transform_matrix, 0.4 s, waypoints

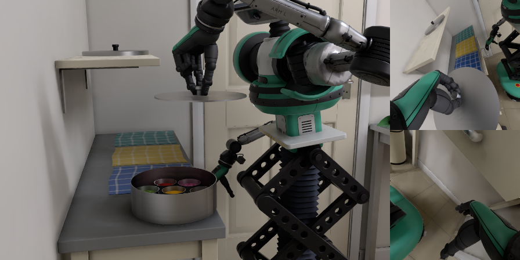R 192 -256 604, -16 -4 -99, 97 17 -17, 96, tips 15 -12 123, 21 106 124, 4 106 125, -13 107 122, -28 104 102. L 365 390 1119, -1 1 -100, -42 91 1, 9, tips 15 -34 124, 24 -57 125, 6 -59 125, -11 -43 56, -22 -42 50. Base. Camera 506 1237 1211, -14 -97 -21, -99 15 -2
right matrix: -0.174 0.971 -0.164 0.192 0.985 0.170 -0.037 -0.256 -0.008 -0.168 -0.986 0.604; gripper: 0.096; thumb: 0.015 -0.012 0.123; index: 0.021 0.106 0.124; middle: 0.004 0.106 0.125; ring: -0.013 0.107 0.122; little: -0.028 0.104 0.102
left matrix: -0.907 -0.422 -0.008 0.365 -0.422 0.907 0.011 0.390 0.003 0.013 -1.000 1.119; gripper: 0.009; thumb: 0.015 -0.034 0.124; index: 0.024 -0.057 0.125; middle: 0.006 -0.059 0.125; ring: -0.011 -0.043 0.056; little: -0.022 -0.042 0.050
base: 0.000 0.000 0.000

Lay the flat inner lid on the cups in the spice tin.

right matrix: -0.174 0.971 -0.164 0.193 0.985 0.170 -0.037 -0.256 -0.008 -0.168 -0.986 0.604
left matrix: -0.907 -0.422 -0.006 0.394 -0.422 0.907 0.009 0.349 0.002 0.011 -1.000 0.972; gripper: 0.000; thumb: 0.016 -0.052 0.118; index: 0.021 -0.047 0.121; middle: 0.006 -0.050 0.121; ring: -0.011 -0.043 0.055
